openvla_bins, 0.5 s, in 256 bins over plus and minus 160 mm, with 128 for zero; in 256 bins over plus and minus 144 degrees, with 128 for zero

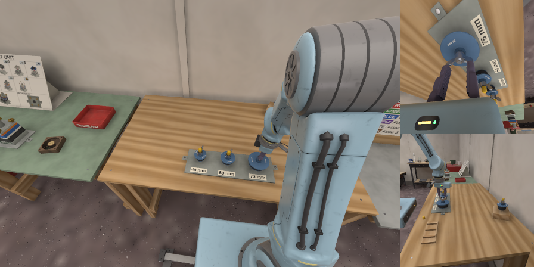R 242 88 653, -1 66 75, -44 68 -59, 32. Base. Camera 653, 0 -66 -76

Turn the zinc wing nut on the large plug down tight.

136 136 135 128 107 103 113 128 128 128
